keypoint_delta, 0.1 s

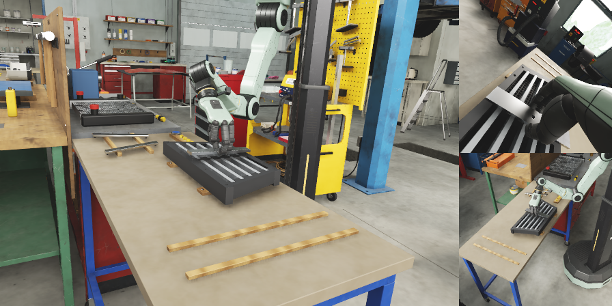R -14 310 1131, -1 100 0, 48 1 -88, 31, tips 19 30 149, 31 79 151, 8 81 149, -13 51 68. Base. Camera 398, 1 28 96, 100 -5 0

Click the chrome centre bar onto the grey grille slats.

R502504500509500487494500513t502518496i498490497m500493498r500499500 B500500500
